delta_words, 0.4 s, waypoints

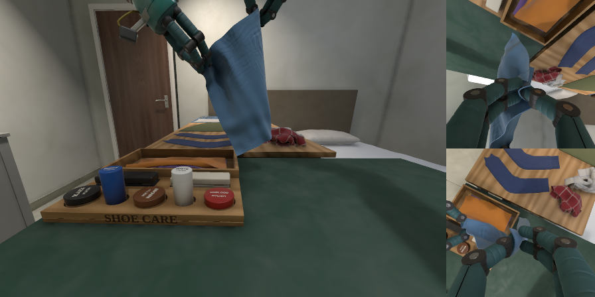R 74 -176 417, -13 89 44, 88 -9 46, 0, tips 0 -8 145, 12 5 145, -12 6 145. L -46 -79 390, 63 71 31, -44 1 90, 0, tips 0 9 145, 12 -6 145, -12 -6 145. Base. Head 0 15. Camera 985, 0 26 97, 100 0 0

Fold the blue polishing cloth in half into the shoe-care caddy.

R left 8 down 6 near 6 tipnear 2 cw 9 tipleft 5t500501499i500499499m500499499 L left 25 up 11 away 1 tipnear 2 tipleft 3t500499500i500501500m500501499 B500500500
